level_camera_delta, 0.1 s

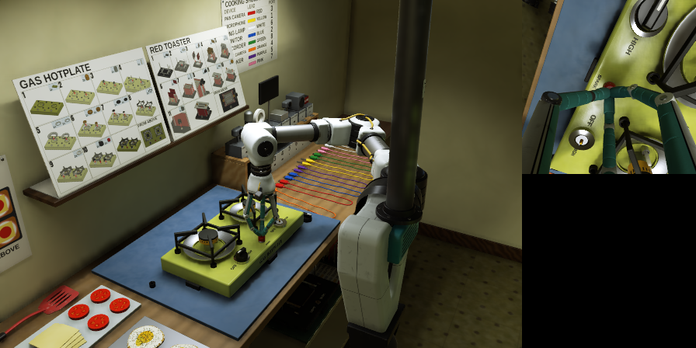R -6 809 1241, 0 100 0, -82 0 57, 0, tips 0 -4 200, 5 4 200, -6 4 200. Base. Camera 914, 0 44 90, 100 1 0

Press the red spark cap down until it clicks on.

R500509500t500506498i493496498m506496497 B500500500
